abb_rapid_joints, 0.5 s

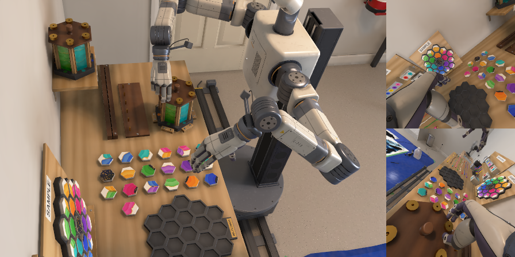R joints 93 23 -85 96 102 -60 -14, 494 67 163, 0 0 -100, 8 100 0, 34, tips 15 22 124, 24 71 125, 6 71 126, -10 40 66, -21 39 59. L joints 86 93 -50 105 92 -89 13, 429 499 308, 0 0 -100, -100 0 0, 96, tips 15 12 123, 21 -106 124, 4 -106 125, -13 -107 122, -28 -104 102. Torso joints 624. Base. Camera 723 1140 1197, -22 -64 -74, -97 21 11
T_ROB_R: MoveAbsJ [93.4,22.8,-85.3,95.9,102.1,-59.6,-13.9], vmax, fine, tool0;
T_ROB_R: g_MoveTo 34.0;
T_ROB_R: Set_thumb [14.5,22.4,124.3];
T_ROB_R: Set_index [24.1,71.5,125.3];
T_ROB_R: Set_middle [6.3,71.3,125.5];
T_ROB_R: Set_ring [-9.9,40.0,65.9];
T_ROB_R: Set_little [-21.3,38.6,59.4];
T_ROB_L: MoveAbsJ [86.3,93.0,-50.2,105.1,91.7,-88.7,12.8], vmax, fine, tool0;
T_ROB_L: g_MoveTo 96.0;
T_ROB_L: Set_thumb [15.1,12.0,123.1];
T_ROB_L: Set_index [21.1,-105.7,124.2];
T_ROB_L: Set_middle [4.0,-106.2,125.3];
T_ROB_L: Set_ring [-12.5,-106.9,121.5];
T_ROB_L: Set_little [-28.1,-104.4,102.2];
Set_torso [624.3];
Set_base [0.0,0.0,0.0];

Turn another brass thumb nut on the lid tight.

T_ROB_R: MoveAbsJ [93.4,22.6,-85.4,95.5,102.0,-59.5,-14.0], vmax, fine, tool0;
T_ROB_R: g_MoveTo 15.4;
T_ROB_R: Set_thumb [14.6,33.6,124.3];
T_ROB_R: Set_index [23.9,60.4,125.3];
T_ROB_R: Set_middle [6.3,60.1,125.5];
T_ROB_R: Set_ring [-9.9,40.0,66.9];
T_ROB_R: Set_little [-21.3,39.7,59.4];
